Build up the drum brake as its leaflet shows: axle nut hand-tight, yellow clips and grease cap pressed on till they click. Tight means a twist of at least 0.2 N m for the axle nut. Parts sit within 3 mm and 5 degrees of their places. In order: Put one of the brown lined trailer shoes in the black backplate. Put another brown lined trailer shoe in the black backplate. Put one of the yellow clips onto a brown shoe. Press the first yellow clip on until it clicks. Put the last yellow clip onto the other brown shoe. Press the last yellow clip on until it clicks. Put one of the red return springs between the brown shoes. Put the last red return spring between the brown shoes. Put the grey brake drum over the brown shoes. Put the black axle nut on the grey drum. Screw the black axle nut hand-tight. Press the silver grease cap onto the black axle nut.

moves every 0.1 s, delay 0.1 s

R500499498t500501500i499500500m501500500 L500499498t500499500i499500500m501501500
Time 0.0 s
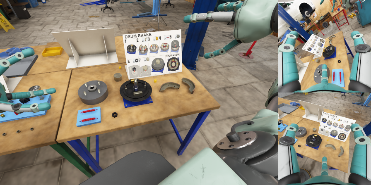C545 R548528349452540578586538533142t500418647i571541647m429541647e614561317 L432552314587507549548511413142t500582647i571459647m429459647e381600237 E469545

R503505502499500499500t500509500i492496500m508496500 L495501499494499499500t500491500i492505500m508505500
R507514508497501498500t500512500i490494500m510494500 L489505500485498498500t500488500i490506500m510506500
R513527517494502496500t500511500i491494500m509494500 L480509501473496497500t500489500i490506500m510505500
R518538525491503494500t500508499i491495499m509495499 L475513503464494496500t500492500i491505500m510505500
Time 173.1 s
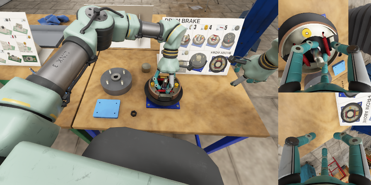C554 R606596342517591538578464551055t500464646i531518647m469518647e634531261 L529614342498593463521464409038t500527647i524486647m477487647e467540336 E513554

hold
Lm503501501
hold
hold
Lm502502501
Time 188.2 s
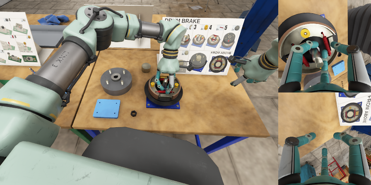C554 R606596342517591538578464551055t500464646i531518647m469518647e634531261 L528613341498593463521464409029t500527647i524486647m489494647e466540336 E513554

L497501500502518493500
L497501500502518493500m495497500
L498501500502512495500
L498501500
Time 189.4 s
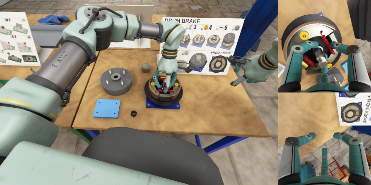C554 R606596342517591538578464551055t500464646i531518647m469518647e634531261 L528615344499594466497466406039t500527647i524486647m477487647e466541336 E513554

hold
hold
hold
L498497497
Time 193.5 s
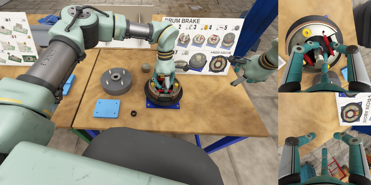C554 R606596343517591538578464551055t500464646i531518647m469518647e633531261 L528614344511596473506472404033t500525647i522487647m480489646e456541338 E513554

Lt500502500i502499500m494496501
L498499500500499499500m494496501
L498499499m493495501
L498499498
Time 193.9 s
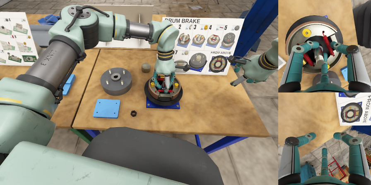C554 R606596343517591538578464551055t500464646i531518647m469518647e633531261 L528614344511596473507472404036t500527647i523487647m479488646e456541338 E513554

L500498495502497498500m493496501
L502496493504493495500m493496501
L503495492505490493500
L502495493504490492500m495500501
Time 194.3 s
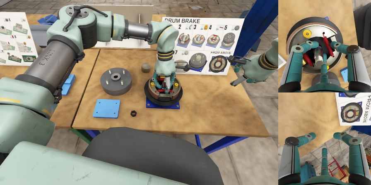C554 R606596342517591538578464551055t500464646i531518647m469518647e633531261 L529614342516596477510475404040t500527647i524486647m475484647e452541338 E513554

L502496495503493494500
L501498497m503503500
Lm504503499
Lm504502499
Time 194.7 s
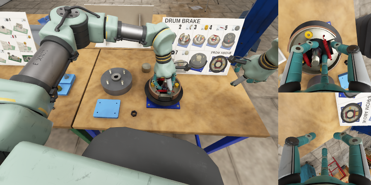C554 R606596342517591538578464551055t500464646i531518647m469518647e634531261 L531613341523596482517478404041t500527647i524486647m473485647e449541338 E513554

hold
hold
hold
Lm502501501
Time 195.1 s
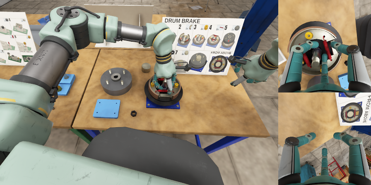C554 R606596342517591538578464551055t500464646i531518647m469518647e634531261 L531613341523595482516477404039t500527647i524486647m476486647e449541338 E513554

hold
Lm503502501
Lm504502500
Lm504503499
Lm503502499
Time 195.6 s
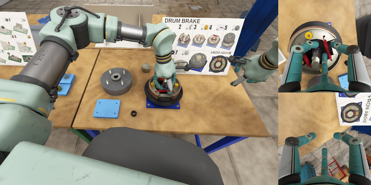C554 R606596342517591538578464551055t500464646i531518647m469518647e634531261 L531613341523595482516477404036t500527647i524486647m479488647e449541338 E513554

hold
hold
hold
hold
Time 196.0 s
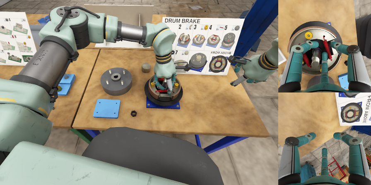C554 R606596342517591538578464551055t500464646i531518647m469518647e634531261 L531613341523595482516477404035t500527647i524486647m481489647e449541338 E513554

Lm503502500
hold
Lm503502500
Lm502501500
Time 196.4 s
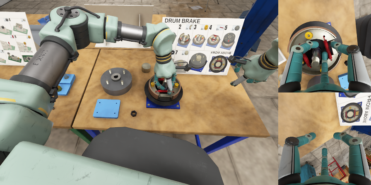C554 R606596342517591538578464551055t500464646i531518647m469518647e634531261 L531613341523595482516477404033t500527647i524486647m484491647e449541338 E513554

hold
hold
hold
hold
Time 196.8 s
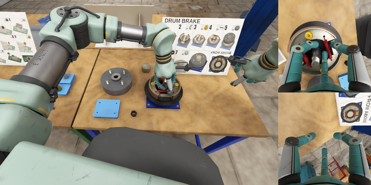C554 R606596342517591538578464551055t500464646i531518647m469518647e634531261 L531613341523595482516477404032t500527647i524486647m485492647e449541338 E513554

hold
Lm492495500
L499498499
L498493500
L497486500
L498477500
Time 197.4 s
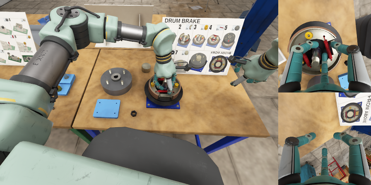C554 R606596342517591538578464551055t500464646i531518647m469518647e634531261 L531612341523595481516477404037t500527647i524486647m478487647e449540338 E513554

L499472499
L500470499
L499473498
L499479498
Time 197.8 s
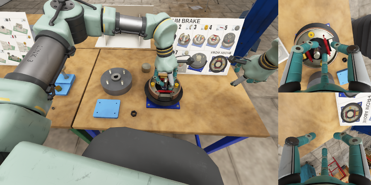C554 R606596342517591538578464551055t500464646i531518647m469518647e634531261 L531603341523595482516478404038t500527647i524486647m477487647e448534337 E513554

L499484498
hold
L499495499
hold
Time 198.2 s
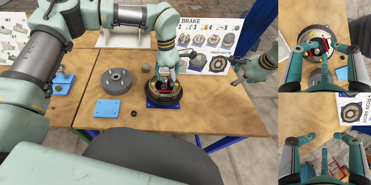C554 R606596342517591538578464551055t500464646i531518647m469518647e634531261 L531598341523595482516477404038t500527647i524486647m477487647e448532337 E513554

hold
R486497500501508504500t500508500i493496500m507496500 L489496504498491502500t500495500i496503500m505503500
R472496502502518509500t500512500i490494500m511494500 L477493510495480504500
R453495505504530516500t500512500i490494500m511494500 L462489517492466507500t500495500i495503500
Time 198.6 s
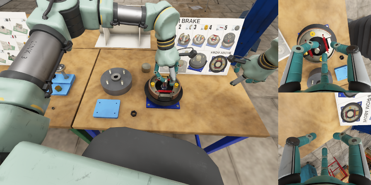C554 R602596343516591538584467543043t500471647i526515647m474515647e632531263 L528597343523596482526476407031t500524647i521488647m480489647e445531337 E513554

R441494507504539520500t500502499i497498499m503498499 L452488522489457509500t500497499i496502499m504502499
R433494507504544523500t500505498i492495497m507495497 L447489525488452510500t500493498i492504497m508505497
R432494507504546524500t500501500i498499500m502499500 L446493525487450510500t500499500i499500500m499500500
R433494507503547524500t500505499i494497498m506496498 L447498525487450510500t500501501m498499501
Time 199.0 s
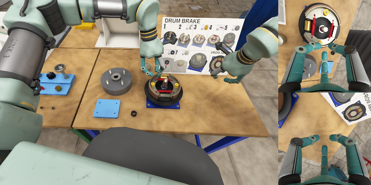C554 R581594345511593535599491495027t500478645i518511645m482510645e626533276 L511594351523595481573470439019t500518646i515491645m486492645e432530335 E513554

R433494507502548523500t500507497i492495496m509495496 L448503525487450511500
R432494507501548523500t500501501i500500501m500500501 L447508525488450512500
R432494507501548523500t500499501i500500501m500500501 L447511525488451512500
R432494507500548522500t500497502i504503503m495503503 L446514525488451512500i501500500
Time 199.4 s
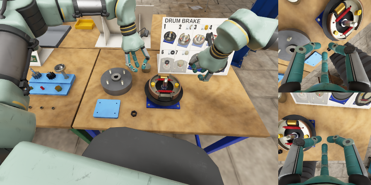C554 R557592348504595532578517441021t500480646i516509645m485509645e614538290 L492596360522595480597477498025t500521647i517490646m482490647e420531333 E513554

R433494507499548522500t500499501 L447514525488450511500
R433495507497548522500t500499501i502501501 L447514524488450512500
R433496507497548522500 L448514524488450512500
R434499506496548521500 L450514523488452512500
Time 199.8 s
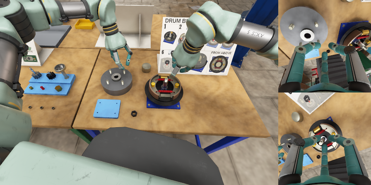C554 R533591351496596529525529408025t500479647i517510646m482510646e598544302 L473602369522595478581494558025t500521647i518490646m482490647e413534331 E513554

R435503506495549520500 L453513523489455511500
R436508506494549520500 L459511519491460510500
R436512506493549520500e447525517 L466509516493467509500
R437517506492548520500e449521513 L478510509495477506500
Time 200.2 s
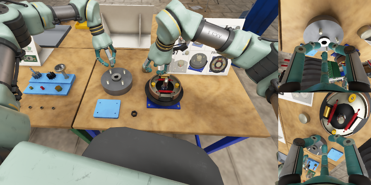C554 R509594353490596526462521410025t500479647i518510646m482510646e579552310 L458606377522595477542512590025t500521647i518490646m482490647e410537329 E513554

R439520506492548519500e449518510 L489510504497487504500
R442523505491547518500e452515507 L497507500499494502500
R446522505491544516500e453516504
R454520504492538514500e459514502
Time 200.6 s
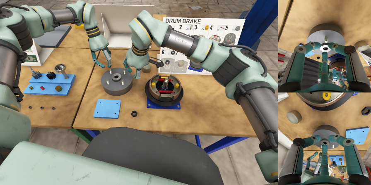C554 R488602355483596523417498445025t500479647i518510646m482510646e561557313 L455610379521595477530516594025t500521647i518490646m482490647e410539330 E513554

R462517503493531512500e467512500 L501499498
R475515501495522508500e478508499
R487513500497513505500e488506499
R496509499499506503500
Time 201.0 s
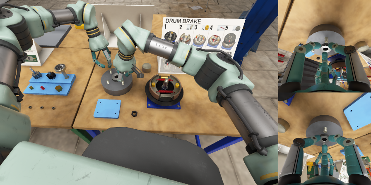C554 R477608356480595522405486474025t500479647i518510646m482510646e552561313 L455610379521595478530515594025t500521647i518490646m482490647e410539330 E513554

hold
hold
hold
hold
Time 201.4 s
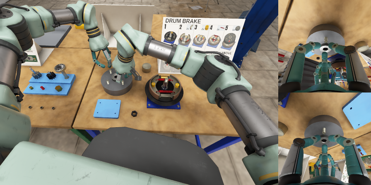C554 R476609356478595522404484475025t500479647i518510646m482510646e552561313 L455610379521595478530515594025t500521647i518490646m482490647e410539330 E513554

hold
L501498498
R502498498 L503498497
hold
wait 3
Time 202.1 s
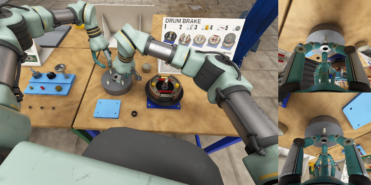C554 R477609356478595522404484475025t500479647i518510646m482510646e553561313 L455610378521595478530515594025t500521647i518490646m482490647e410539330 E513554

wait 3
R501506500 L503505499500501500500
R501512501500501499500 L505511499500503500500
R501518501 L506516499
R501517500501502500500 L505516499500503500500
R501516499 L503515498
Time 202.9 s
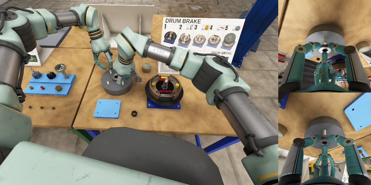C554 R477614357479595522404485476025t500479647i518510646m482510646e552565313 L457614379521595477533516593025t500521647i518490646m482490647e412542331 E513554

R501514499 L502514498
R501512499500500500500 L501512498
R501511498 L501510498
L500506498
